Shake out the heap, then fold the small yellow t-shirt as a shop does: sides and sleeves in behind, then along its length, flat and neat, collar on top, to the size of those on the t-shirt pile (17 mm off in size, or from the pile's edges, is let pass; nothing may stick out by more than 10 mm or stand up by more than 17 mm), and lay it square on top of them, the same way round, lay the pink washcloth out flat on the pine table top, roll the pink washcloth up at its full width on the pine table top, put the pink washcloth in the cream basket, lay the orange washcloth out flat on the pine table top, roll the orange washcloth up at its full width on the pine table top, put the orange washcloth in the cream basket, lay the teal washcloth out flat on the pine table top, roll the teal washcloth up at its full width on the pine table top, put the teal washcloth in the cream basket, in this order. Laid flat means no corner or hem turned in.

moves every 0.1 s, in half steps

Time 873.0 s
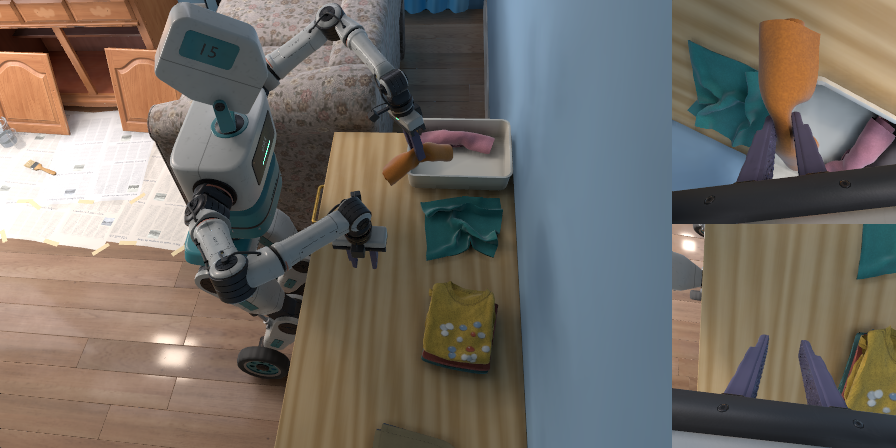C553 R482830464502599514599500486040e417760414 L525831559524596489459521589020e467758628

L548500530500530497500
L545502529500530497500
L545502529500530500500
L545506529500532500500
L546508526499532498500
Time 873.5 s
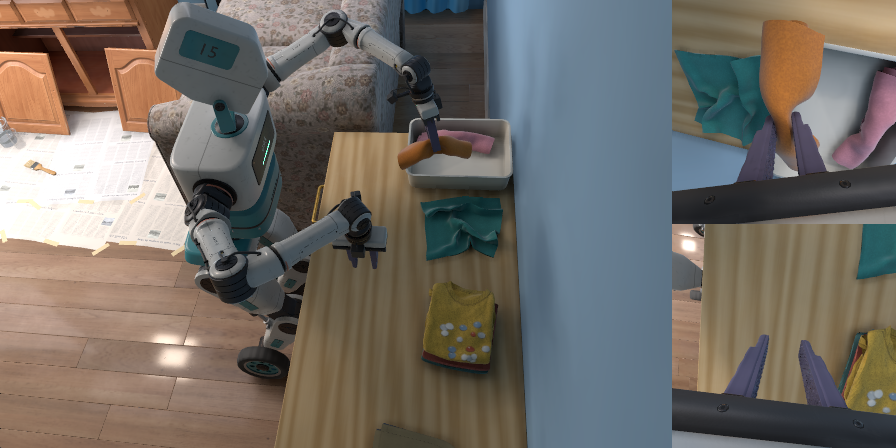C553 R482830464502599514599500486040e417760414 L538832567520596482486521597020e469765630

L547512528499530498500
L547514528499530498500
L547522528499528498500
L545532525499522498500
L531546520499512498500
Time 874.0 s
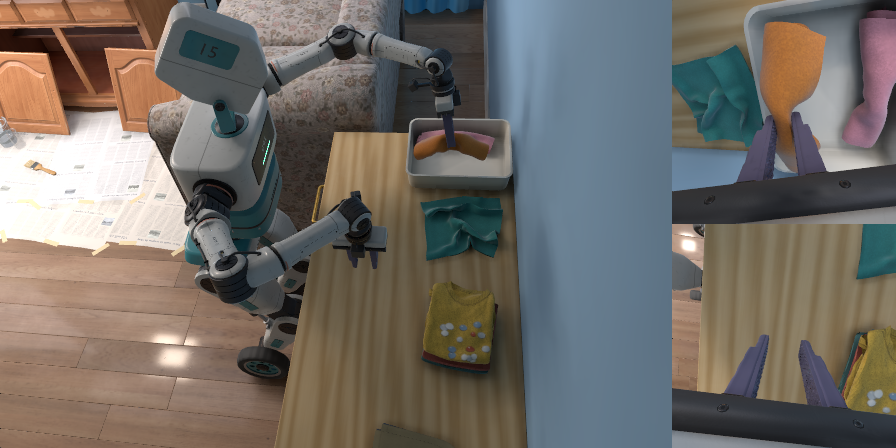C553 R482830464502599514599500486040e417760414 L551838575514596476511523597020e473774624

L520556510497504500500
L512558506497502500500
L507554503497500500500
L501540502
L501528502499500498500
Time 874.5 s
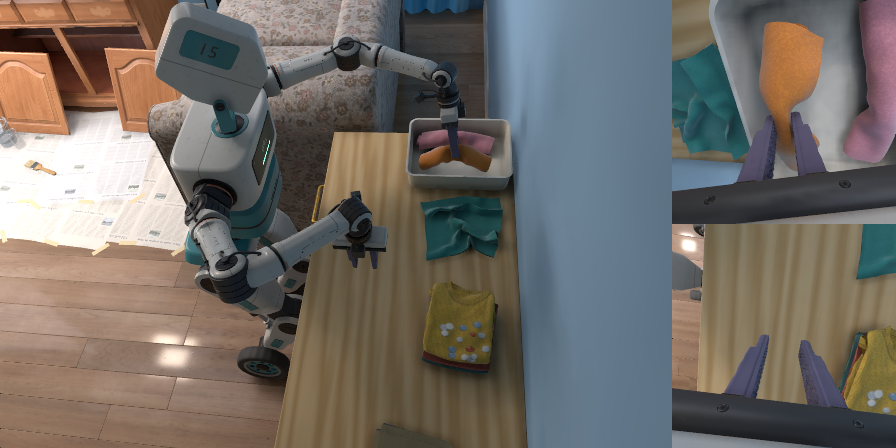C553 R482830464502599514599500486040e417760414 L554852576513595473513525596020e475782623

L500514500
hold
hold
hold
hold
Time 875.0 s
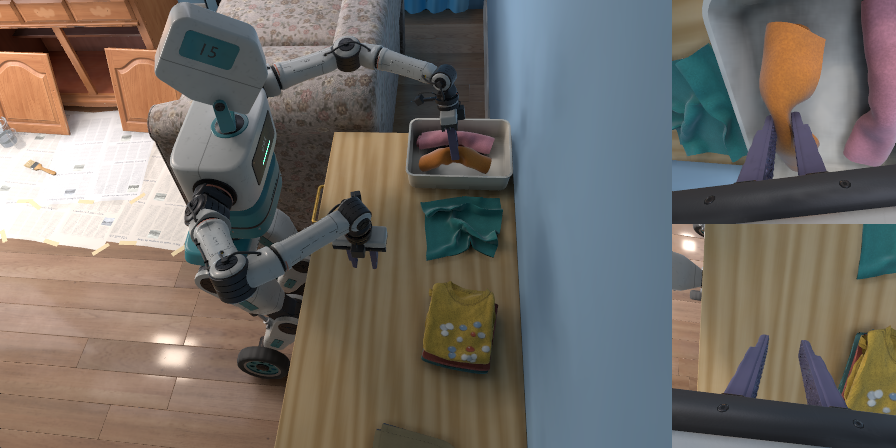C553 R482830464502599514599500486040e417760414 L554854576514595473513525596020e475783623

hold
L500500500
hold
hold
hold
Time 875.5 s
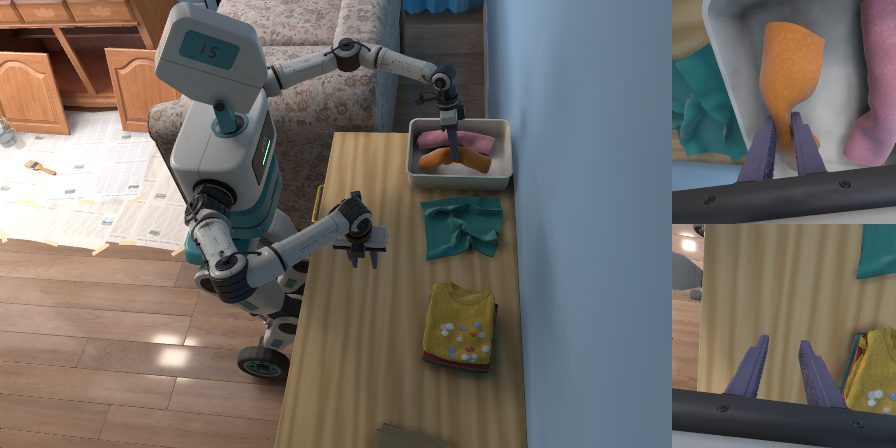C553 R482830464502599514599500486040e417760414 L554854576514595473513525596020e475783623

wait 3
L498506501498500501500
L500512503
L501518504
L500524503e498504501
L500530503
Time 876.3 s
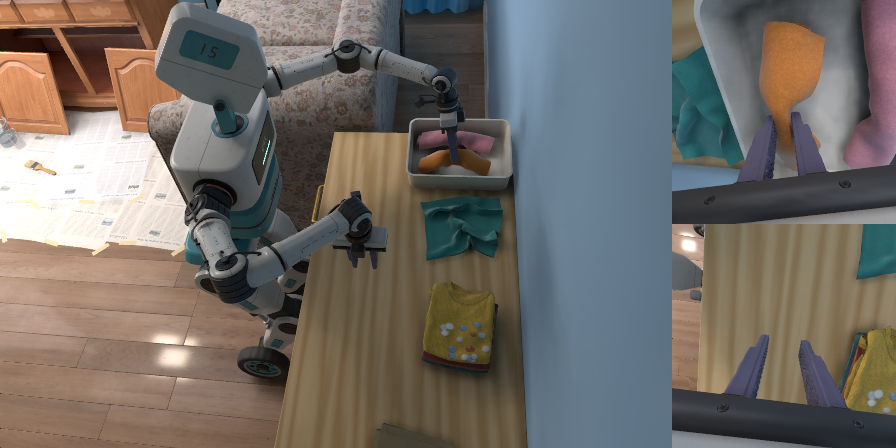C553 R482830464502599514599500486040e417760414 L553858577513595472513526596020e475785623

L501530502
R500500500 L502532506500498500500
L501530509
L500528514502498499500
L502526520
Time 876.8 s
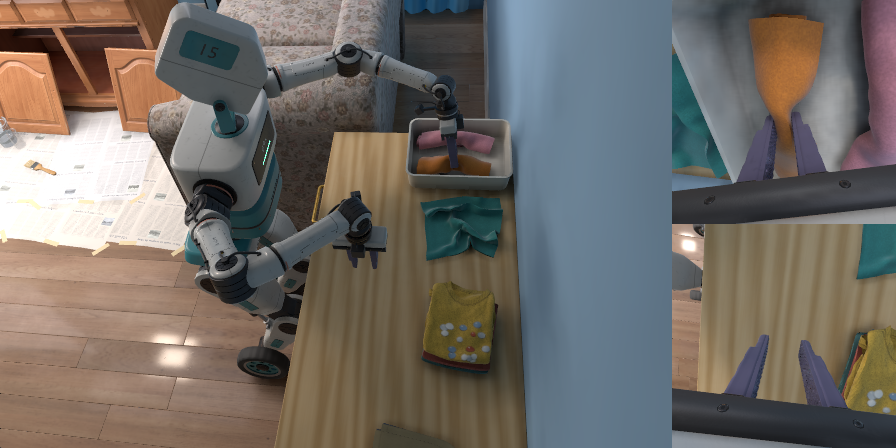C553 R482830464502599514599500486040e417760414 L554865578514595472512526596020e475788623

L503520525502500499500
L504516529503500500500
L503512532503498500500
L505508531
L505506531502500499500
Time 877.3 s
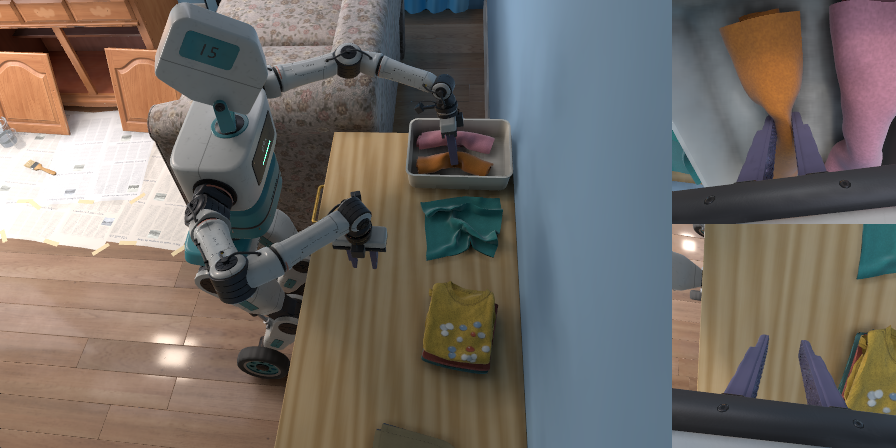C553 R482830464502599514599500486040e417760414 L555870587514596474511524596020e474791625

L503504528
L502504520503500500500
L502502513
L500502507
hold
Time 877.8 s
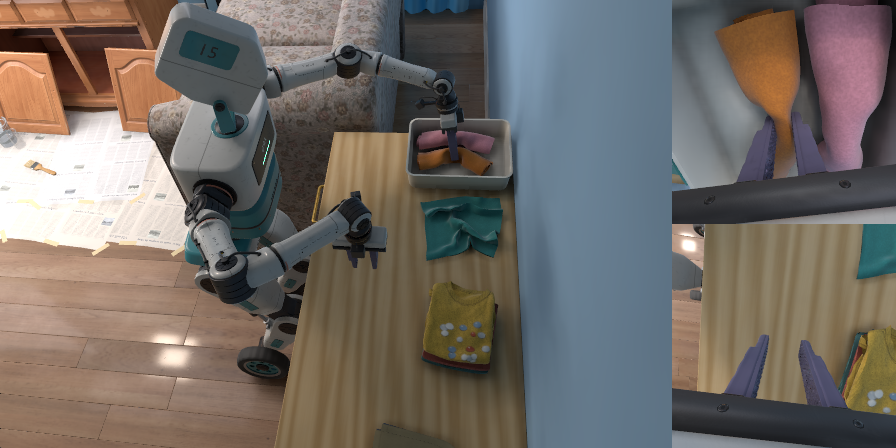C553 R482830464502599514599500486040e417760414 L555871592514596475511523597020e474791626

hold
hold
L500502500500498500516
L500500500502498499500
hold
L502500499
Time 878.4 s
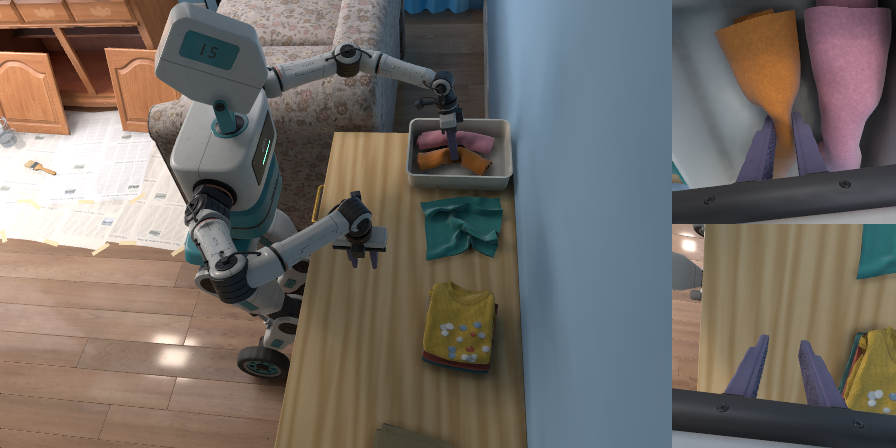C553 R482830464502599514599500486040e417760414 L555870592515596476510523597031e474791626

hold
hold
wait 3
L500498500500500500514
L500496497
hold
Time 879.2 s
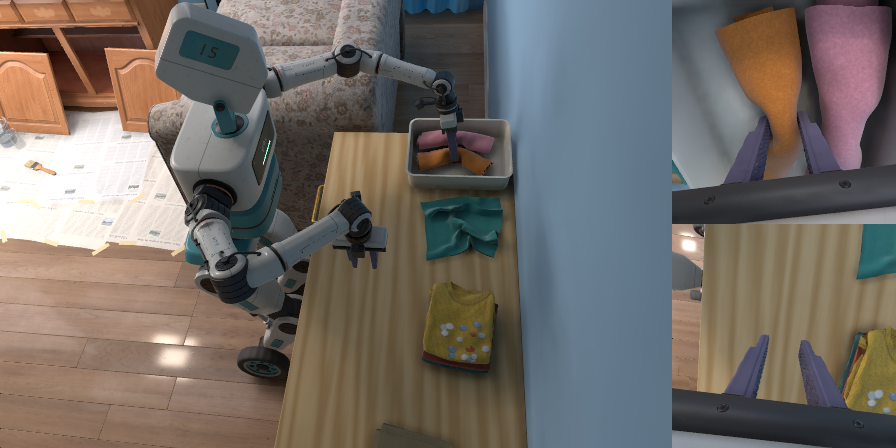C553 R482830464502599514599500486040e417760414 L556870591515596476510522597036e474791626

L500498497
L499498498
hold
hold
L501500502
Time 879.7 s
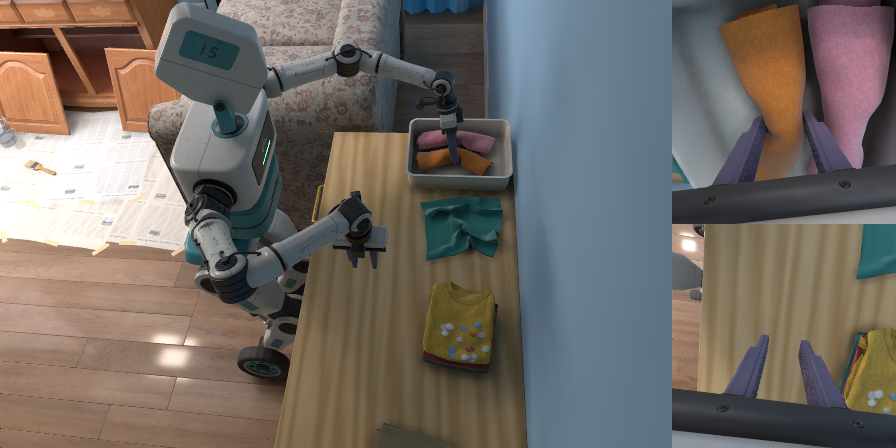C553 R482830464502599514599500486040e417760414 L555870591515596476510522597050e474791626

hold
hold
hold
L500490500
L500480500
L500468500
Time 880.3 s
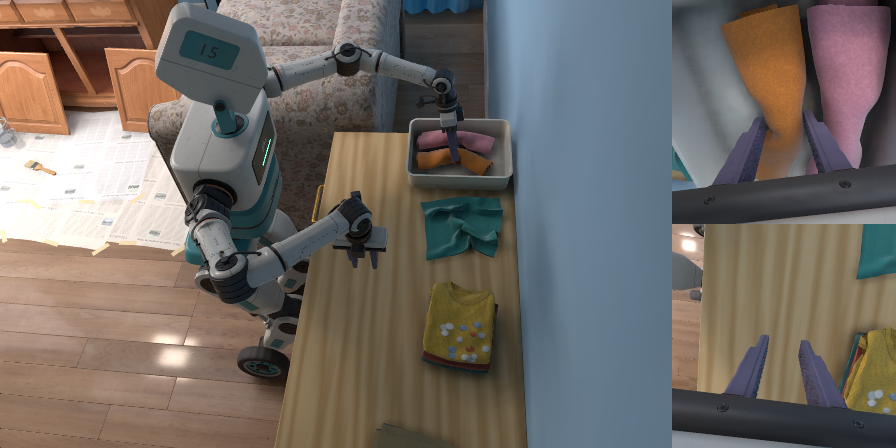C553 R482830464502599514599500486040e417760414 L556868591515596476510522597050e474789626

L497460500503500500500
L497452500
L497448500504498502500
L497448500507494503500
L495448496509492506500
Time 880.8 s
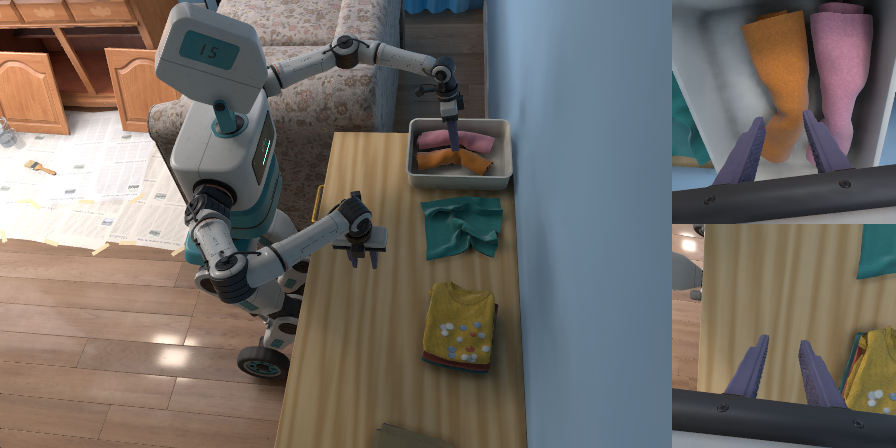C553 R482830464502599514599500486040e417760414 L555855591515597480508519598050e473782627

L492448496510490507500
L494448495510490507500
L493448493512490506500
L491448491512490506500
L490452490509492506500
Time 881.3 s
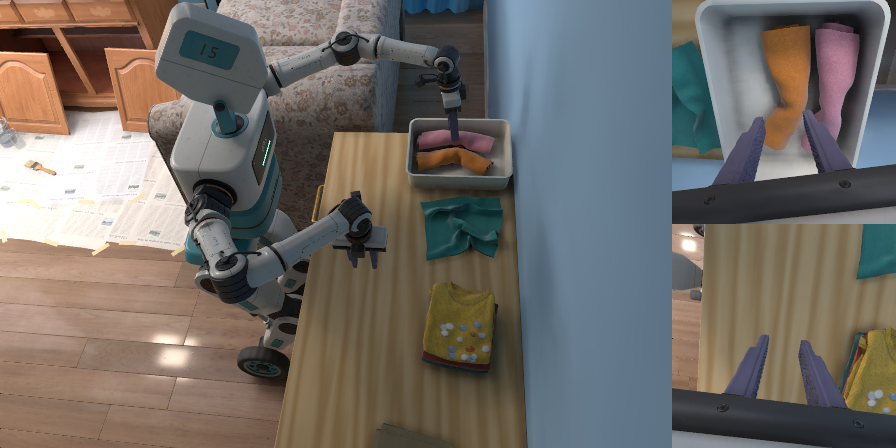C553 R482830464502599514599500486040e417760414 L553840589510599491497509600050e475774619

L492460489508494504500
L494470492508494504500
L497476495505496504500
L498488497
hold
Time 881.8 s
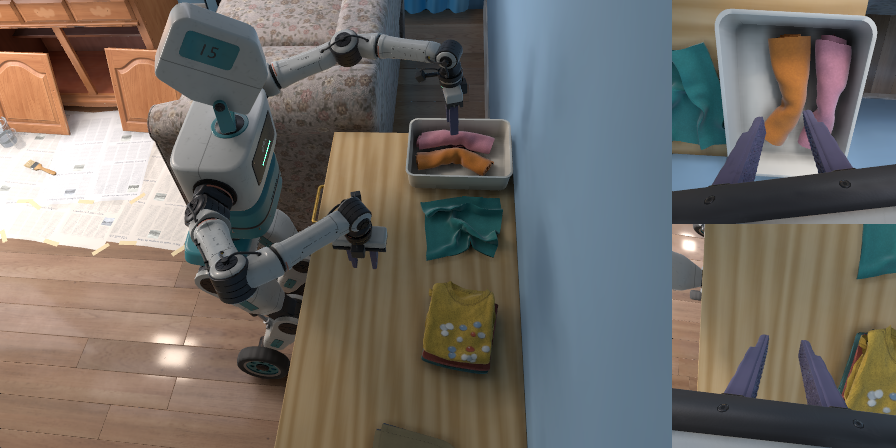C553 R482830464502599514599500486040e417760414 L551832587507600497493504600050e475771614

hold
hold
L506504491500500497460
L512508482501500494460
L519512472503502493460e503500476
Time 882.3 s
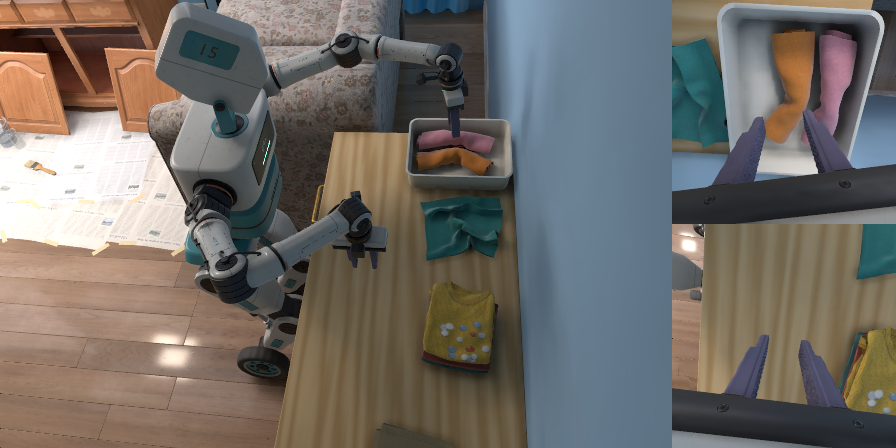C553 R482830464502599514599500486040e417760414 L553834585510599497493503600047e476771613

L524518465503502490500
L528522460502502489464
L528526460502502486500
L528528460501504484500
L528530463502504486500
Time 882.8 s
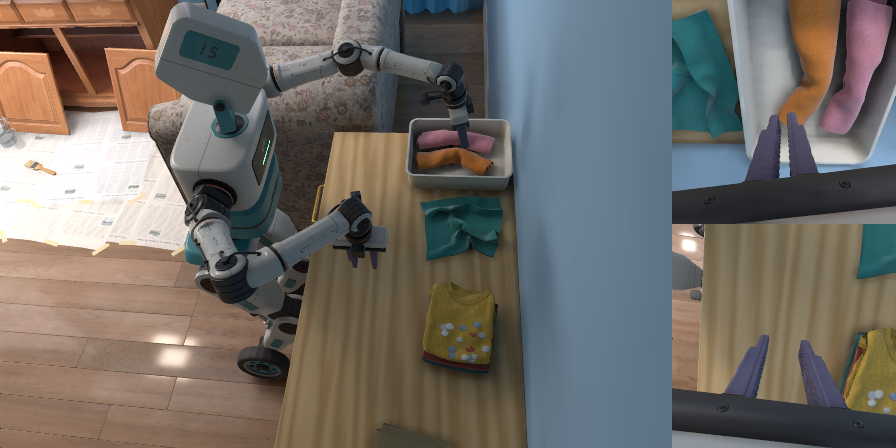C553 R482830464502599514599500486040e417760414 L560840574521598499496502600000e477773606

L527532469502502486500
L523534471501502484500
L521536478502504486500
L517536483502504486500
L517538486501502487500
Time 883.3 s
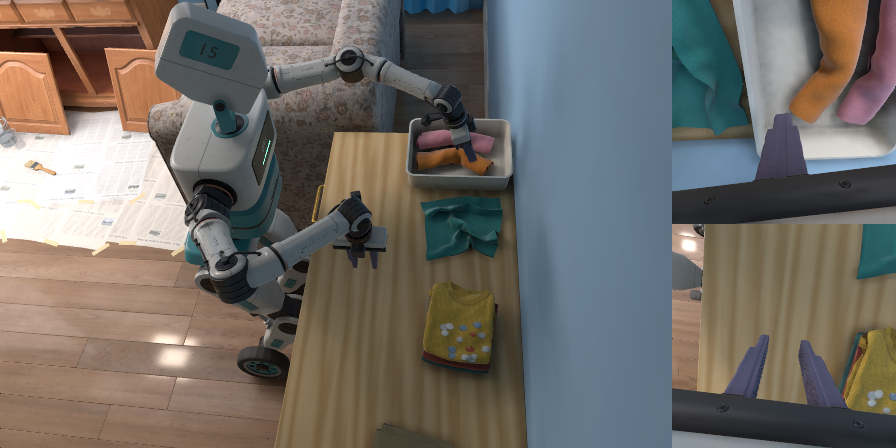C553 R482830464502599514599500486040e417760414 L566850567534594500499500600000e478778603

L515542490500502490500
L512548489500504493500
L511550492500504493500
L511550495499504491500
L509550496500502490500
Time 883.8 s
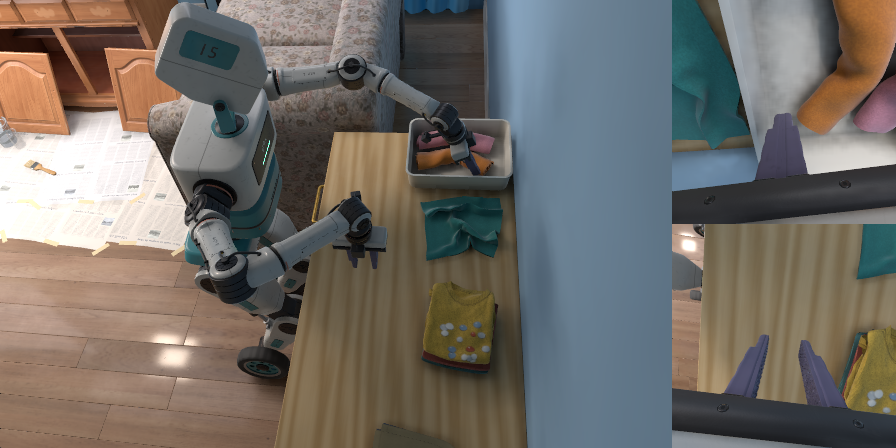C553 R482830464502599514599500486040e417760414 L569863565541591499502500600000e479784603

L506546498
L504542499
L506532501
L503522500500502500500
L503510500
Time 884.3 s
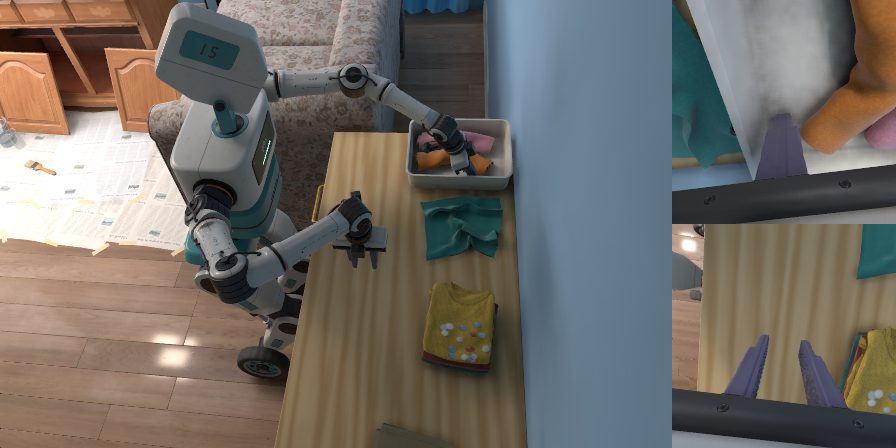C553 R482830464502599514599500486040e417760414 L571872565542591499503500600000e479790601

L501504502
hold
hold
L502500503
L505498507
L507498510499500498500
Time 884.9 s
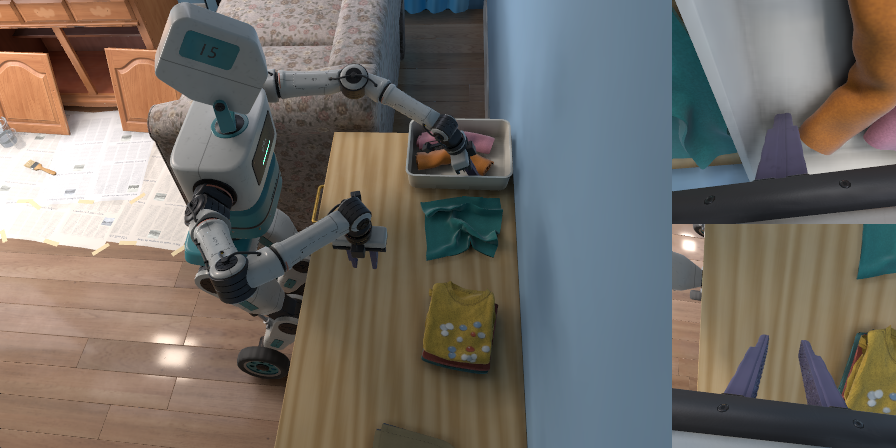C553 R482830464502599514599500486040e417760414 L571873566542591499503500600000e479791601

L509500513
L510500517500500497500
L510500517500500497500
L510498520
L511500522499498498500
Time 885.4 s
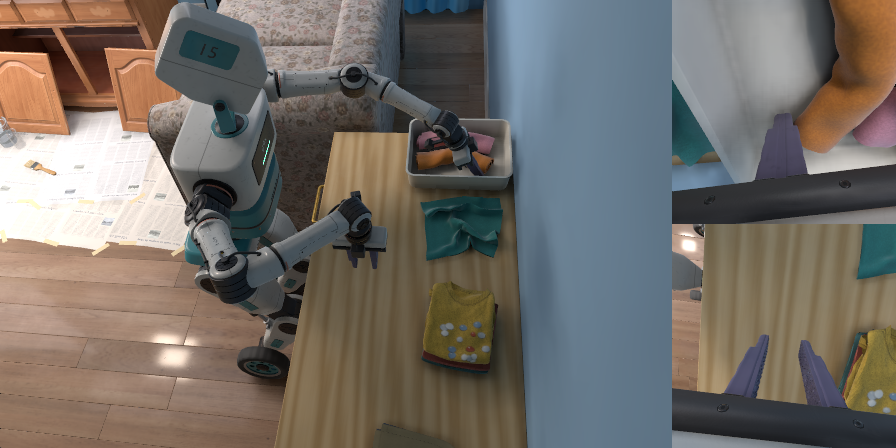C553 R482830464502599514599500486040e417760414 L574872570544590499503500600000e479792602

L510500520
L507500520500498497500
L507500520
L506500518
L503502515
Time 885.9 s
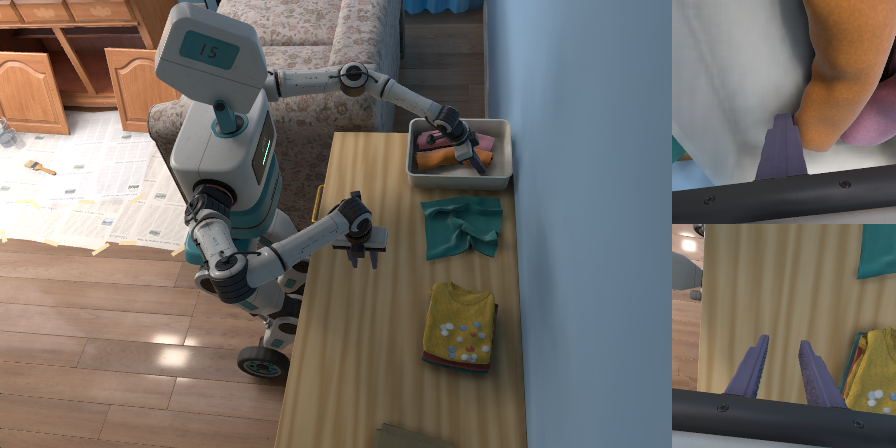C553 R482830464502599514599500486040e417760414 L576872576545589499501500600000e479792605

L503500510
hold
hold
hold
L494488492500498500500
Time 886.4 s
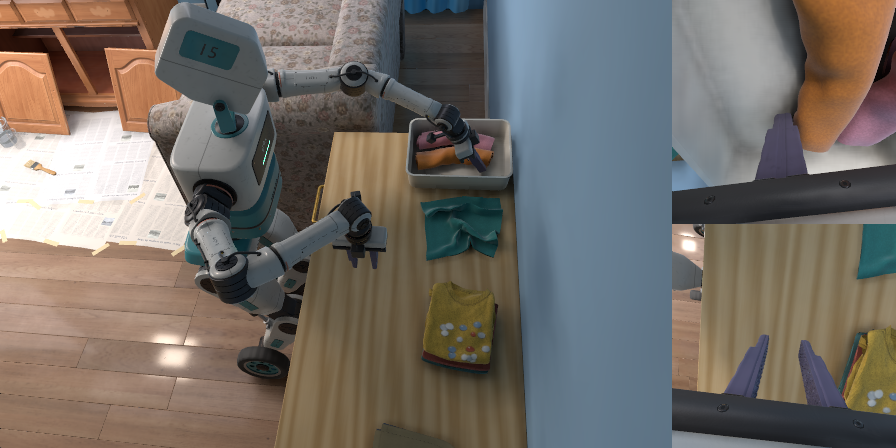C553 R482830464502599514599500486040e417760414 L576872577545589500501500600000e479793605

L488474484
L486464488500498503500
L488458494499498506500
L491454494499496506500
L492448496499496506500
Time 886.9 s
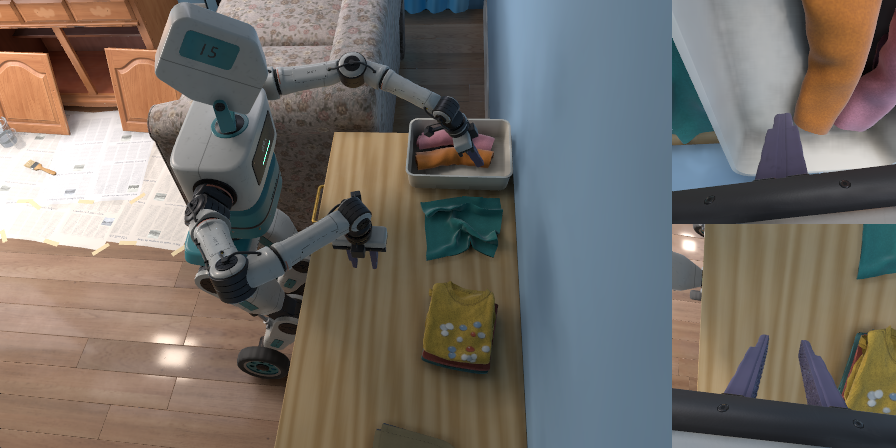C553 R482830464502599514599500486040e417760414 L573861574543591500498500600000e478786607

L494442499500498507500
L496442501
L497462500500500503500
hold
hold
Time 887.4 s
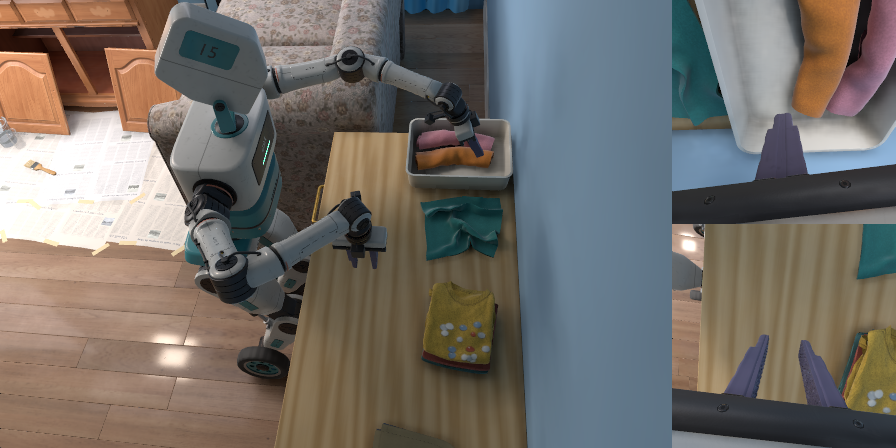C553 R482830464502599514599500486040e417760414 L572851574540592500498501600000e478780606

hold
R508500504500500500503 L493490493500494503538e501486487
R517502510499500498500 L483480487499488506500
R526506516500500497500 L475468479500482507500
R533506523502500496500 L467464474501476512500
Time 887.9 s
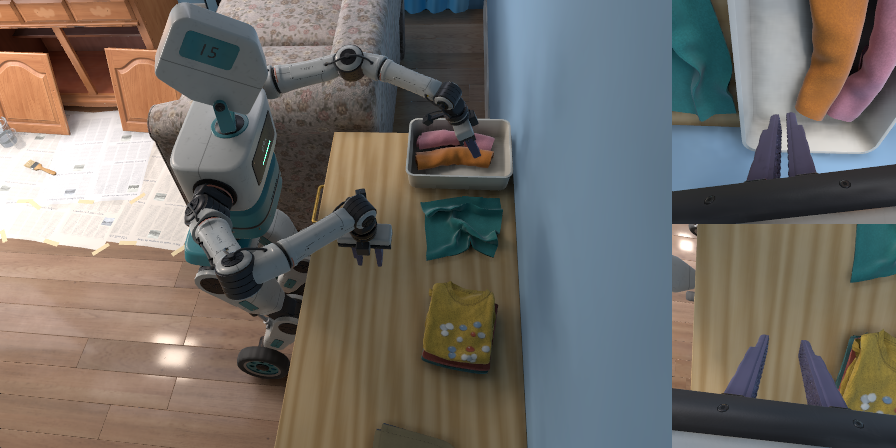C553 R486831467503599514599499486043e420760416 L568846571535594504487500599019e478777604

R539508527501500494503e532490524 L462464471499472513500
R544510530501500494495 L458472469498468514500
R545512532 L459486470495466511500
R545514532502500496500 L461498469493466507500
R547516535502500496505 L461504469491466504500
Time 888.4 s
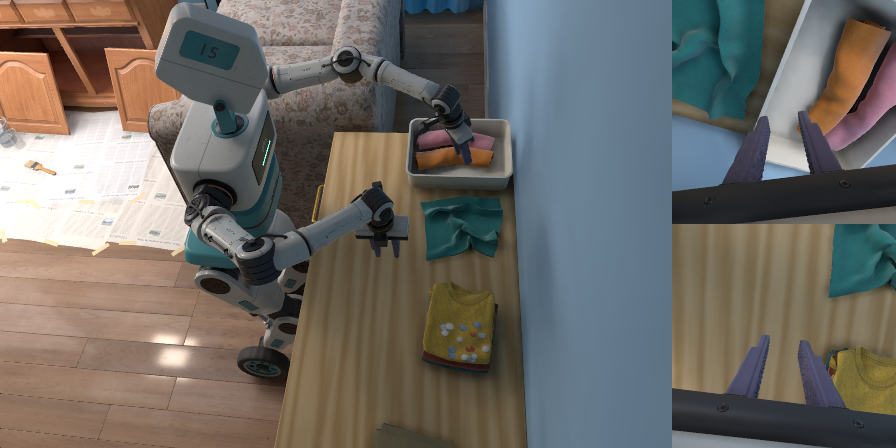C553 R498834475506599516599496486038e430759423 L557842562524597509457502590038e477772596

R547518535502500496500 L462504468491466501500
R547520535501500494500 L465506471492466503500
R547522535 L465508471491466504500
R546524536502500496500 L465508471491466504500
R546524536 L465508476492466503500
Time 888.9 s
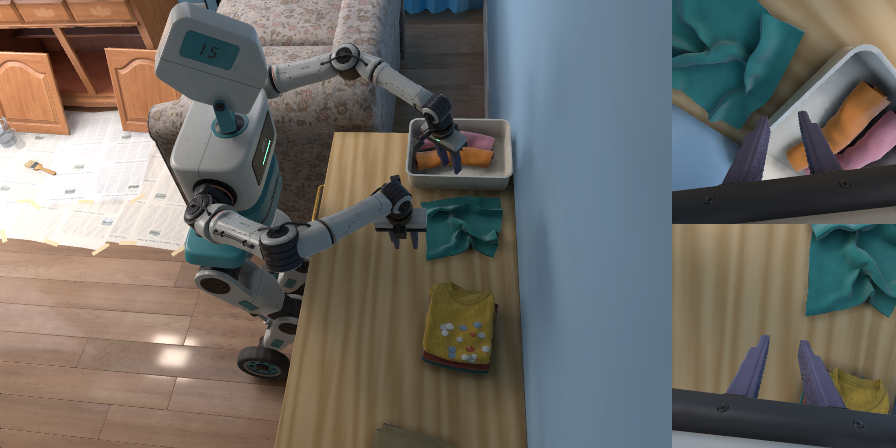C553 R511840485509598517599494486038e442762433 L547843555519598508430507571038e477770597

R543526533502500496500 L468510476491466501500
R539526531 L470510479490468503500
R538526529501500494500 L472512481486470505500
R537526528e528514536 L473514483483470507500
R536528526e526518536 L474522484480472510500
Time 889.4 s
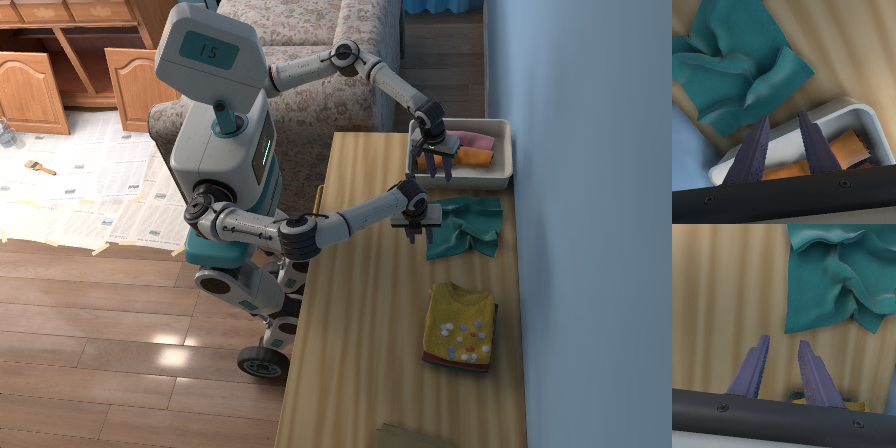C553 R522848494511598518599491486038e450767442 L539847549513599501412511546038e477769599

R535530524e526524536 L476526483479474508500
R532532524500500497500e522526531 L478530483479474508500
R531530522502500496500e521526529 L480534485479474508500
R528528519e518524529 L482536488480476507500
R524526517e515520528 L486532490482478506500
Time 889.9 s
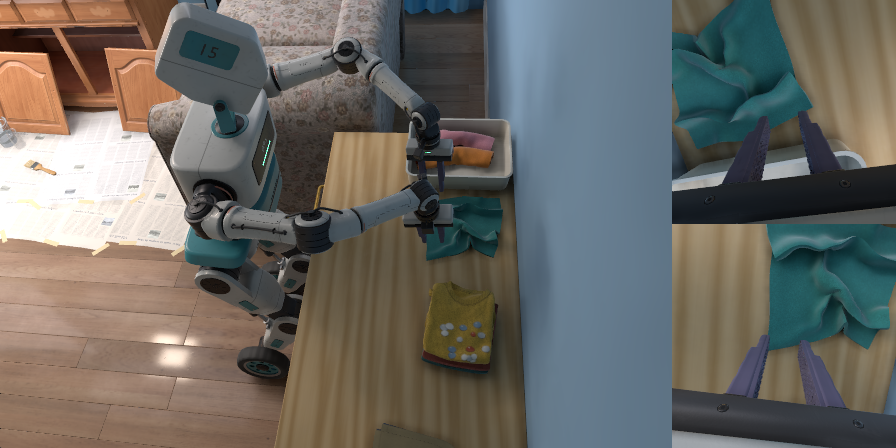C553 R530856499512598519599490486038e456774452 L534856545508598484403512521038e477773608

R518522514 L489524495485482506500
R511516509 L493518497491488504500
R508508504 L496508498494494502500
R503502500502500499500
L500500500
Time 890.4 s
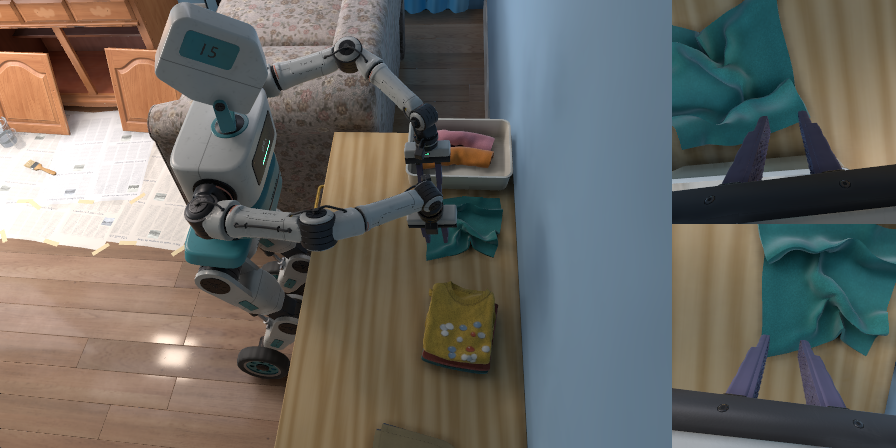C553 R532859501513597519599490487038e458777455 L532859544507597478401510513038e477776612

hold
hold
hold
R501504502498498501505 L501506502501496502500
R502510503500496503500 L501512502501492504500
R502518503502496506500 L500518503501488504500
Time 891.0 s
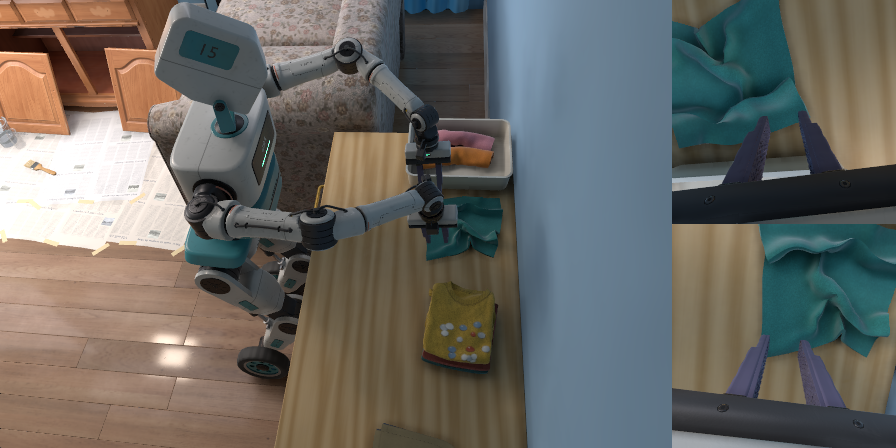C553 R533860501512597519599491488038e459778456 L532860545506597479401509510038e477777611

R502522503500496507500 L500520503499482506500
R501526504500494507505 L500524503500478507500
R502528503501494509505 L501528504501478509500
R501530502501494509505 L500530503501482509500
R500530503499496506497 L501530502499484506500
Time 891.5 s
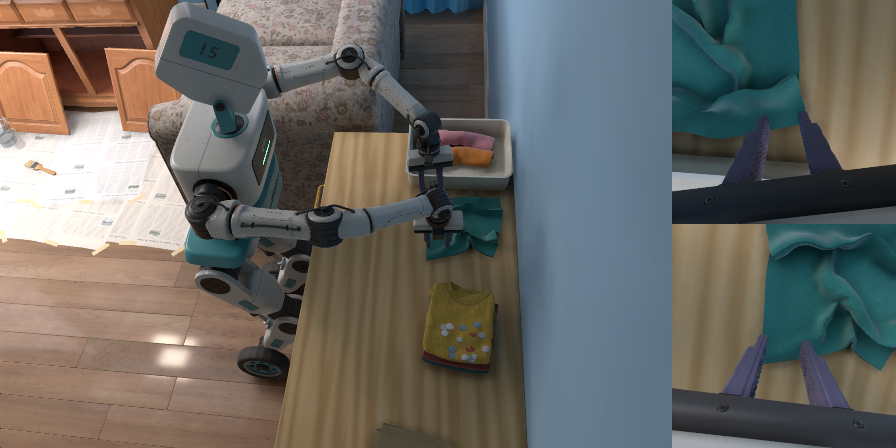C553 R533867502503598521600499493043e461786464 L532867546503598480400501492038e478780609

R500528500500498503500 L498528501
R500524497 L498522501500498500500
R500518500 L500518500
R501512502 L502514499
R500508500
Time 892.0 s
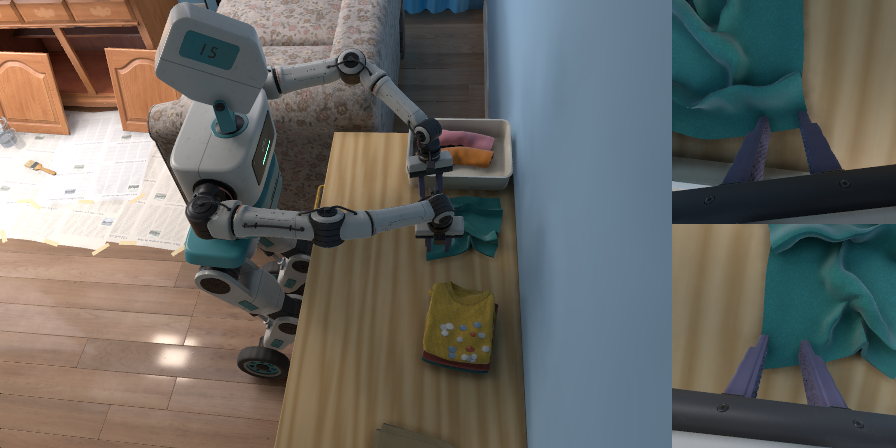C553 R533872502501598521600500494040e462790467 L532873546503598480401500487038e478784608

hold
hold
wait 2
R500502500
R501504502
hold
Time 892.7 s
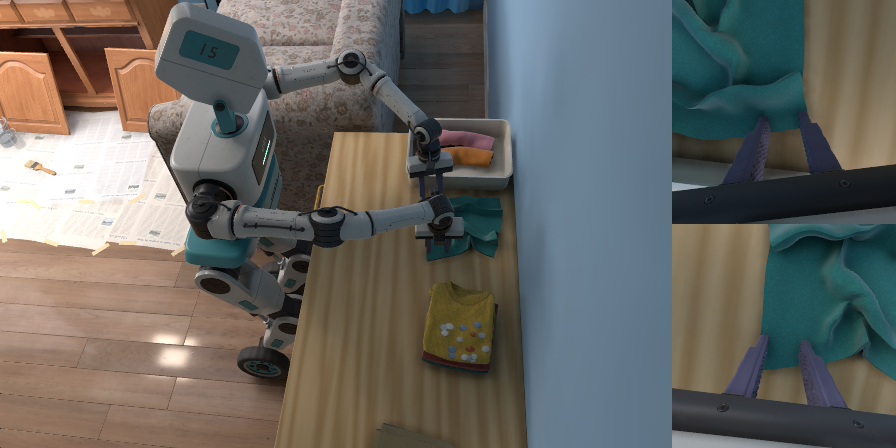C553 R533874502501598521600500494040e462791467 L532873546503598480401501488038e478784608

R500502500
R500504500
hold
hold
R500504500 L500502500
L500504500
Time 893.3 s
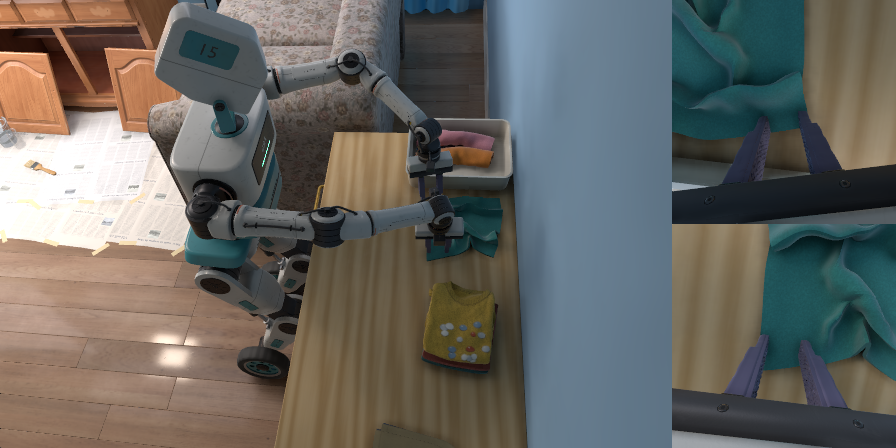C553 R533874502501598521600500494040e462791467 L532873546503598480401501488038e478784608

L499506498
R501506502 L500506497
L500506497
hold
R498506501 L500506500
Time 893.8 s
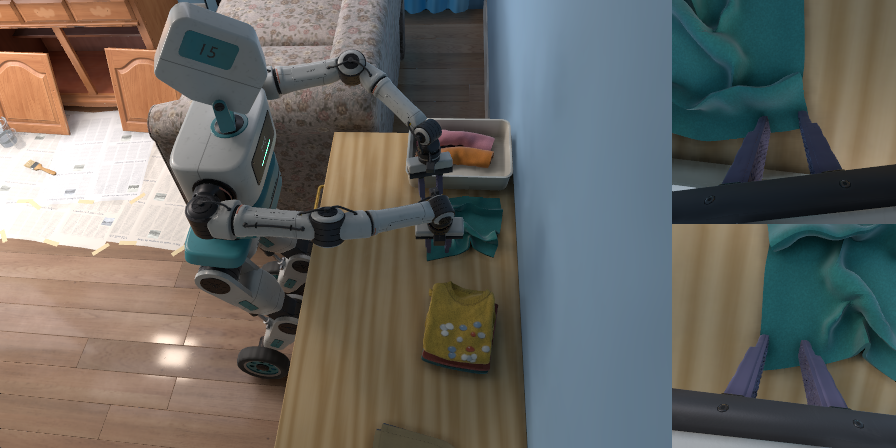C553 R533874502501598521600500494040e462791468 L532874545503598480401501488038e478784608

hold
hold
R500506500500500500491
hold
hold
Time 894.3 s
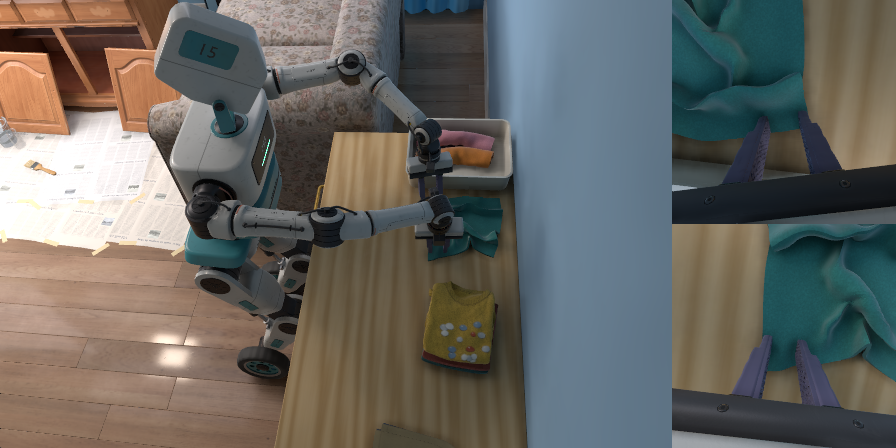C553 R533874503502598520600500494031e462791467 L532874545503598480401501488038e478784608

R500506500500500500491
hold
R500508500500500500491
hold
R498506501501500502494
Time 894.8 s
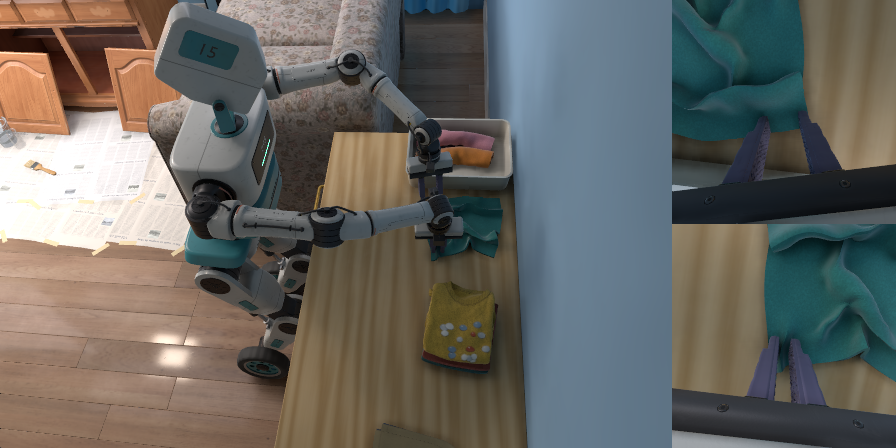C553 R533874503502598520600499494008e462791467 L532874545503598480401501488038e478784608

hold
R500508500498500501497
hold
hold
hold
R500506500501500502497
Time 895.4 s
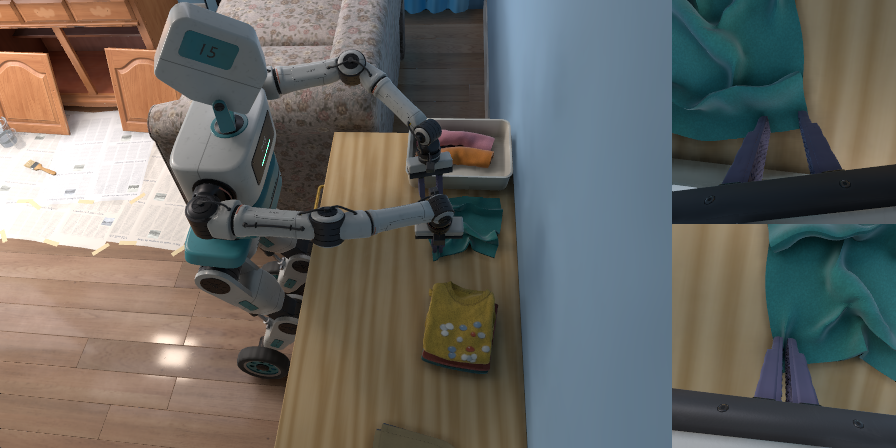C553 R533874503502598520600500494005e462791468 L532874545503598480401501488038e478784608

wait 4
R500508500
hold
hold
R500500497
R498500494
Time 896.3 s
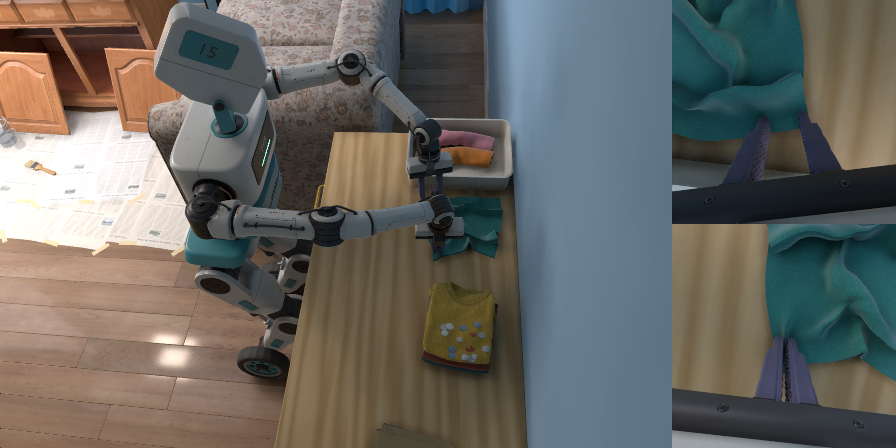C553 R533874502501598520600500494004e462791468 L532874545503598480401501488038e478784608

R496498488
R496494483
R496494481500498500500
R495496479499498498500
R494496477497498500500
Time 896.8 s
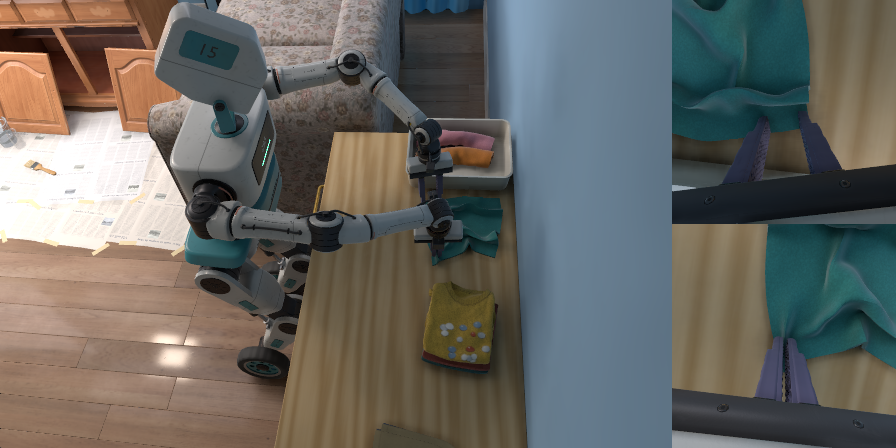C553 R532873498502598520600499495004e461789462 L532874545503598480401501488038e478784608

R494498475498498501500
R496498473498498501500
R495500472498498501500
R494500475
R495500476497498500500
